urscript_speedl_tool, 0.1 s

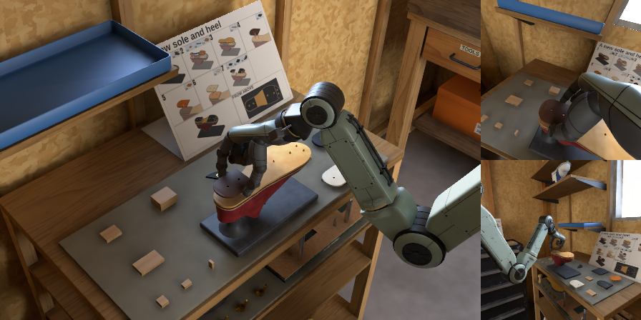R -6 840 902, -28 92 -27, -69 0 72, 36, tips 20 18 149, 20 94 150, 8 54 76, -13 52 68. Camera 1808, 0 66 75, 100 -1 0

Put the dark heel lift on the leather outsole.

speedl(in_tool([-0.003, 0.000, 0.011, -0.01, 0.03, -0.05]), a=5)
rq_move(209)
set_thumb([0.000, 0.000, 0.000])
set_index([0.000, 0.000, 0.000])
set_middle([0.000, 0.000, 0.000])
set_ring([0.000, 0.000, 0.000])
